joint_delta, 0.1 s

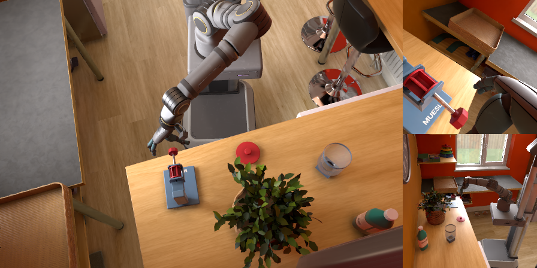R joints -44 52 -80 105 53 48 35, 507 -144 134, 19 28 -94, 17 -95 -25, 81, tips 13 -22 97, 18 100 98, 3 100 100. Torso joints 529. Camera 894 36 1124, -40 -7 -91, 0 100 -8

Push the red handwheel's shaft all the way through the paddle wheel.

R514425522520519441335500t500505503i500491505m500492505
